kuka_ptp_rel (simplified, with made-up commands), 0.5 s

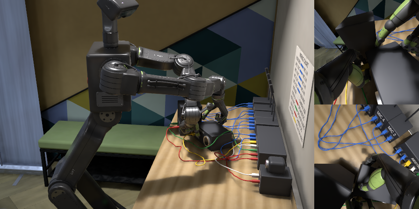R joints 79 -7 -97 54 -96 65 -121, 492 143 88, -50 14 -85, 86 16 -48, 71, tips 15 5 124, 24 89 125, 6 91 125, -10 41 66, -21 39 60. L joints 81 1 -122 88 -102 103 31, 409 99 32, 35 19 -92, 36 -93 -5, 6, tips 17 -33 106, 18 -65 109, 6 -45 62, -10 -43 56, -22 -42 50. Torso joints 461. Base. Camera 120 -1507 794, 6 94 -35, 100 -6 0

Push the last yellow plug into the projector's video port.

R: PTP_REL {A1 -1.09, A2 0.27, A3 1.72, A4 0.35, A5 -2.02, A6 0.87, A7 0.11}
R: GRIP(67.1)
R: SET_middle({middle_x -0.2, middle_y -1.8, middle_z 0.1})
L: PTP_REL {A1 -0.51, A2 -0.58, A3 -0.03, A4 -1.53, A5 -0.04, A6 0.34, A7 2.12}
L: GRIP(0.0)
SET_torso({t1 1.1})
